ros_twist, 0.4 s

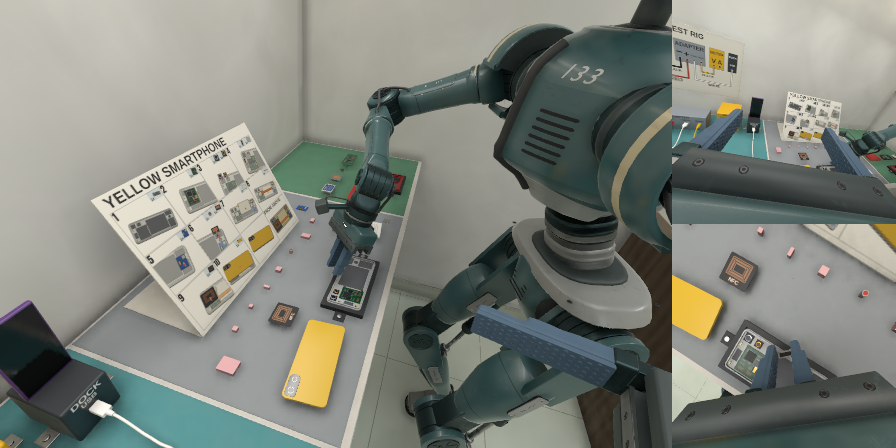R 412 -23 50, 31 17 -94, 49 -87 0, 19. L 334 427 369, 86 -50 -7, -50 -86 5, 110. Base. Camera 412 519 546, 1 -82 -58, -100 -5 6

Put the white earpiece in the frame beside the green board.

right_twist: {linear: {x: -0.024, y: 0.059, z: 0.000}, angular: {x: -0.01, y: 0.00, z: 0.68}}
right_gripper: {position: 0.017}
left_twist: {linear: {x: 0.000, y: 0.000, z: 0.000}, angular: {x: 0.00, y: 0.00, z: 0.00}}
left_gripper: {position: 0.110}
cmd_vel: {linear: {x: 0.000, y: 0.000}, angular: {z: 0.000}}
